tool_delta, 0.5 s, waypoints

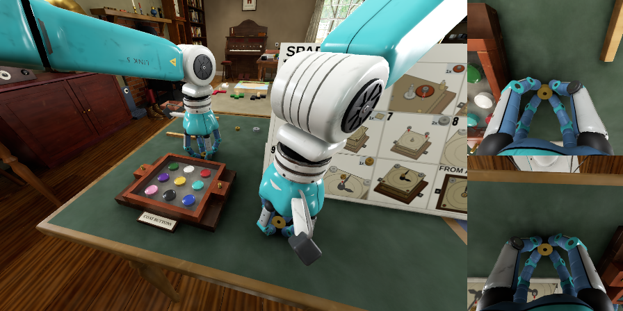R 79 256 147, 0 100 0, -56 0 83, 20, tips 0 -16 123, 16 0 124, 0 18 124, -18 0 123. L -80 256 349, 0 100 0, -47 0 88, 22, tips 0 17 124, 18 0 123, 0 -18 123, -17 0 123. Base. Head -10 37. Camera 269, 0 60 80, 100 0 0

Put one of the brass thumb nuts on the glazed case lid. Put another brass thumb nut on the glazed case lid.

R499500490501500488481t500518490i475500484m500475484r525500484 L500499489500500511480t500481489i475500485m500525485r524500485 B500500500
